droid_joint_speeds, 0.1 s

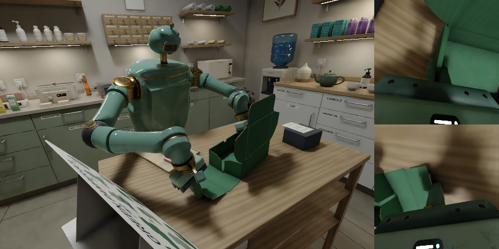R joints 78 48 -63 82 109 -95 -121, 614 -280 17, 14 26 -95, 0 -96 -26, 0. L joints 80 26 -71 98 81 -109 -81, 607 103 36, 43 0 -90, -1 -100 0, 9. Torso joints 209. Camera 922 -597 444, -68 63 -38, 70 72 -5

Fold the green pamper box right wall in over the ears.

[-0.13, 0.19, 0.25, 0.33, 0.01, 0.39, -0.05, 1.00, 0.00, 0.00, 0.00, 0.00, 0.00, 0.01, -0.01, 1.00, 0.000]
